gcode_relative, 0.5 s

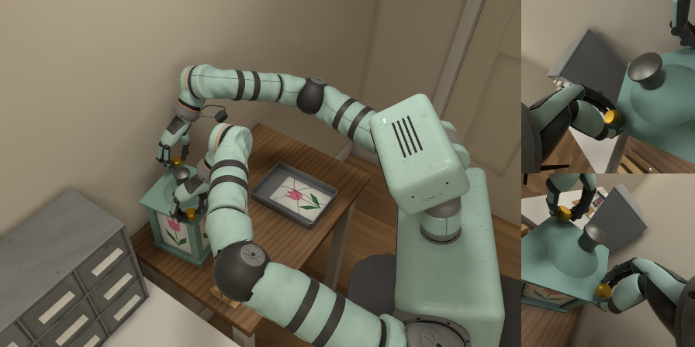R 662 -181 199, 0 0 -100, 58 81 0, 22, tips 13 23 104, 20 58 105, 5 57 104. L 575 -35 199, 0 0 -100, -79 -62 0, 24, tips 13 -21 104, 20 -58 105, 5 -58 105. Base. Camera 282 552 990, 16 -67 -72, -97 -23 0

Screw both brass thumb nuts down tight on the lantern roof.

T1 G91 G1 X-0.4 Y0.6 Z0.2 A-0.4 B0.0 C-22.9 S5.7
T1 M100 (thumb) 0.4 3.6 -1.0
T1 M100 (index) -0.7 -2.8 -0.5
T1 M100 (middle) 0.1 -3.9 -0.8
T2 G91 G1 X-0.4 Y-0.1 Z-0.7 A0.1 B0.1 C-22.7 S5.7
T2 M100 (thumb) 1.0 -11.5 -2.6
T2 M100 (index) -0.6 6.3 -1.7
T2 M100 (middle) 0.0 6.2 -1.7
